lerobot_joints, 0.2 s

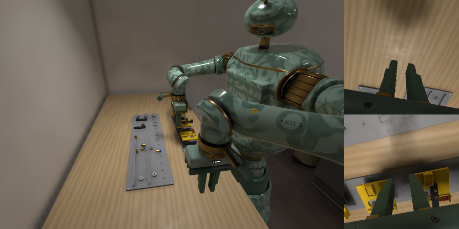R joints 85 23 -81 111 -142 120 44, 417 -55 87, -1 0 -100, 1 -100 0, 25. L joints 119 73 -108 115 128 -106 -15, 430 365 146, 0 0 -100, 100 0 0, 16. Torso joints 282. Base. Camera 567 620 495, -16 -87 -47, -99 17 1
{"right_j1.pos": 85.2, "right_j2.pos": 23.4, "right_j3.pos": -81.4, "right_j4.pos": 111.1, "right_j5.pos": -142.0, "right_j6.pos": 120.0, "right_j7.pos": 44.3, "right_grip.pos": 23, "left_j1.pos": 118.7, "left_j2.pos": 73.2, "left_j3.pos": -108.3, "left_j4.pos": 115.4, "left_j5.pos": 128.5, "left_j6.pos": -106.3, "left_j7.pos": -15.2, "left_grip.pos": 14, "t1.pos": 282.5, "forward.pos": 0.0, "left.pos": 0.0, "turn_left.pos": 0.0}

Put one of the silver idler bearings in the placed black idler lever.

{"right_j1.pos": 87.4, "right_j2.pos": 15.8, "right_j3.pos": -82.1, "right_j4.pos": 95.1, "right_j5.pos": -140.7, "right_j6.pos": 117.1, "right_j7.pos": 38.4, "right_grip.pos": 23, "left_j1.pos": 118.7, "left_j2.pos": 73.2, "left_j3.pos": -108.3, "left_j4.pos": 115.3, "left_j5.pos": 128.5, "left_j6.pos": -106.3, "left_j7.pos": -15.3, "left_grip.pos": 14, "t1.pos": 282.5, "forward.pos": -0.1, "left.pos": 0.0, "turn_left.pos": 0.0}
